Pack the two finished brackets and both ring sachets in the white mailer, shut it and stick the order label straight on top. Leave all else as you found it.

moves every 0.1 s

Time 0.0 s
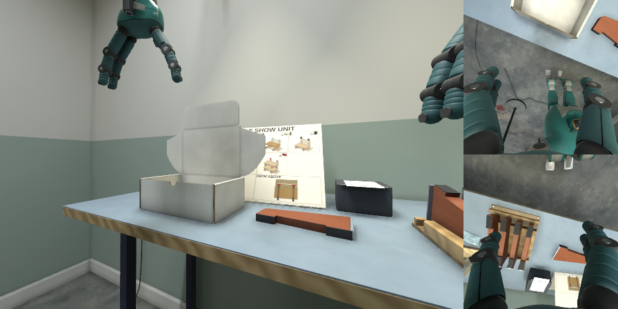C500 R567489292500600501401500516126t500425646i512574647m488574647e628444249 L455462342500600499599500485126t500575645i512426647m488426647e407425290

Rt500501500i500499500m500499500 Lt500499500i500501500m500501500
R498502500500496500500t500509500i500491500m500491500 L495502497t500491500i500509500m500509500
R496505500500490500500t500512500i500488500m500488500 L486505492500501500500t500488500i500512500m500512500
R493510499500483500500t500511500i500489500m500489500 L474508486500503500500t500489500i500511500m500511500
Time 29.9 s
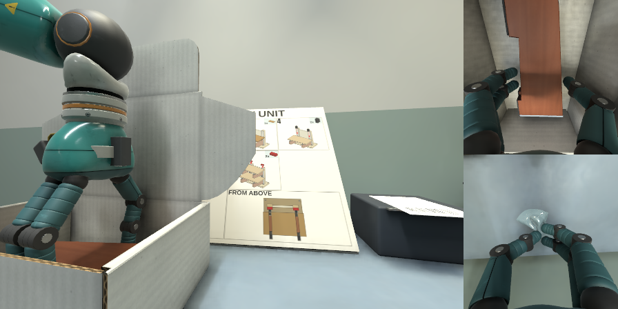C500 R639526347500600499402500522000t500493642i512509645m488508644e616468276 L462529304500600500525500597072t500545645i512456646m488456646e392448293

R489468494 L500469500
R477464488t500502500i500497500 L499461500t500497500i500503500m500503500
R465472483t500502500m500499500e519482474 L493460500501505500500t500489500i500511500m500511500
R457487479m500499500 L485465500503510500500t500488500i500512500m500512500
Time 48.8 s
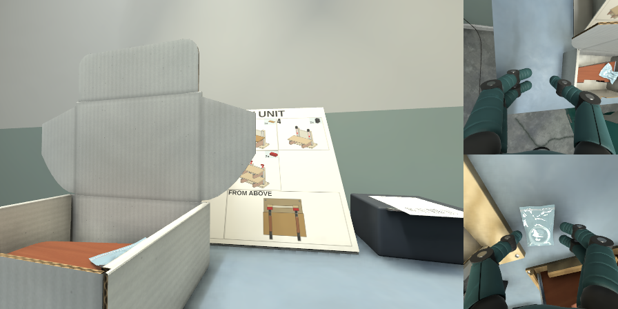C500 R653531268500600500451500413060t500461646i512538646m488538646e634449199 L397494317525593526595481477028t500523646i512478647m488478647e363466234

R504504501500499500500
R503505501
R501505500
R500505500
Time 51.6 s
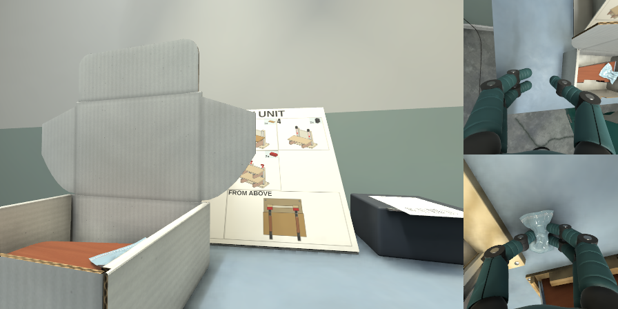C500 R654535268500600500452500412016t500484644i512517646m488518646e634449201 L397494317525593526595481477028t500523646i512478647m488478647e363466234

Ri500496499
Rm500496499
R500497500t500504499i500497499m500496499
R500493500
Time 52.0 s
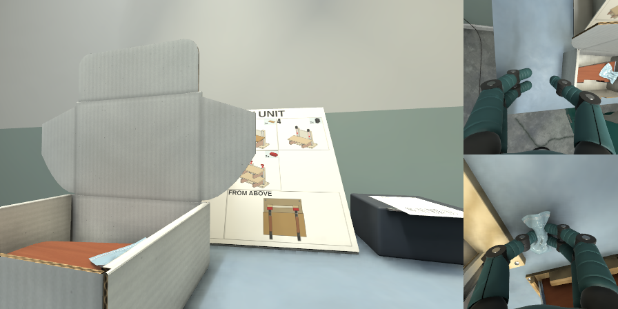C500 R654534268500600500452500412009t500487643i512514645m488514645e634449201 L397494317525593526595481477028t500523646i512478647m488478647e363466234

R500488500
R500485500t500503499i500497500m500497499
R500484499
R500485500
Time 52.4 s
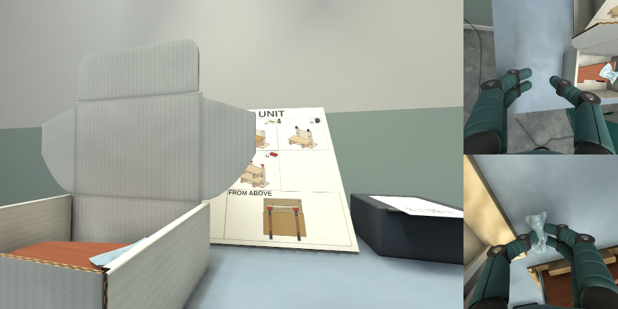C500 R654528268500600500452500412007t500489643i512512645m488513645e634449199 L397494317525593526595481477028t500523646i512478647m488478647e363466234

R500491500t500503499i500497499m500497499
hold
hold
Ri500498500m500497500
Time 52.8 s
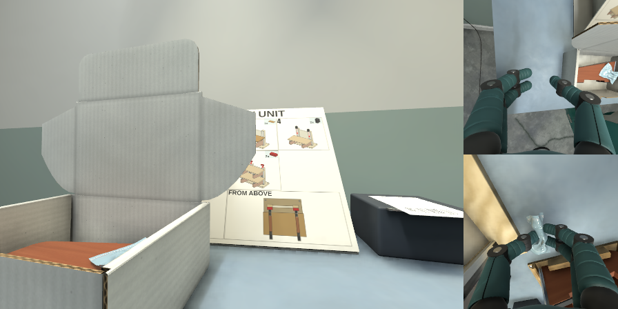C500 R654526268500600500452500412005t500490643i512511645m488512645e633448199 L397494317525593526595481477028t500523646i512478647m488478647e363466234

hold
R500500500
R500491500t500503500m500496499 L500500500501505500500
R499479500 L500499500503510500500
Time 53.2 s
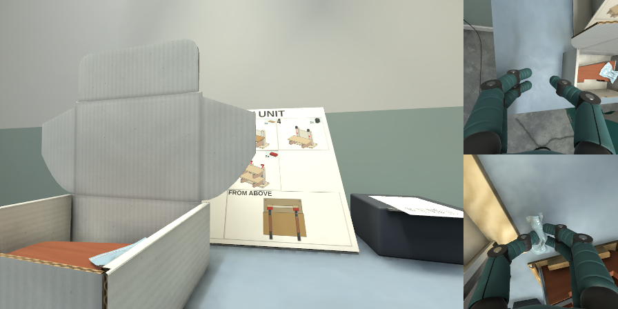C500 R654525268500600500452500412004t500490643i512510645m488511645e633448199 L397494317526593526595481474028t500523646i512478647m488478647e363466234

R493466502500499500500t500504499i500498499 L499498500504516500500
R484458505i500497499m500496499 L499498500505520500500
R472458509t500504499 L499498500505523500500
R461462512 L499498501506524500500
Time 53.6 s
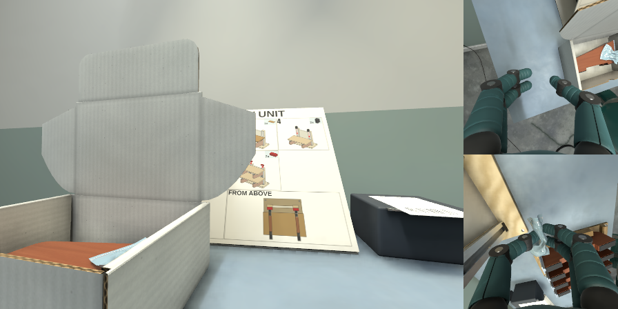C500 R647508271500600500452500412002t500491643i512509645m488511646e632447197 L397493317534591524583483447028t500523646i512478647m488478647e363467235

R455466515499499500500 L500498501506523500500
R452468516i500497500m500495499e507506518 L500498500506523500500
R452469516500499500500t500504499 L499498500506524500500
R452469516500499500500i500497499m500495498 L499498501506524500500
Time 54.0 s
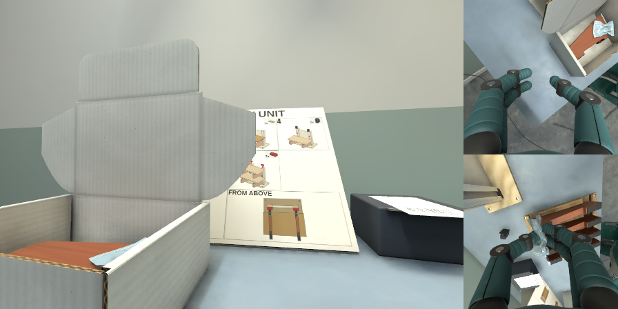C500 R626493278501600501453501412001t500492643i512509645m488510646e635449204 L397492317541589519559490420028t500523646i512478647m488478647e363466237

R451469516i500496499m500495498 L500498501506523500500
R451469517499499501500t500505498m500494498 L500498501506523501500
R452469517m500495498 L499498500505523501500e501491507
R452469517500499500500 L500498501505523500500
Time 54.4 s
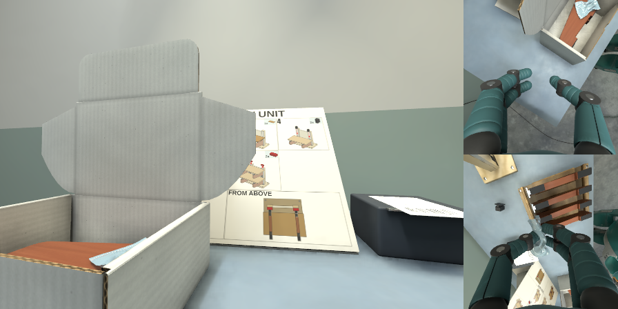C500 R607481284500600500454500411000t500492644i512508645m488509646e636450224 L397492317546588512531497405028t500523646i512478647m488478647e364464240

R453471516m500495498e490494552 L500498501506523500500
R455472515e484484545 L500499501505521500500
R454470515500499500500e479475539 L499498500504518500500
R453470516e474471537 L500498500504514500500
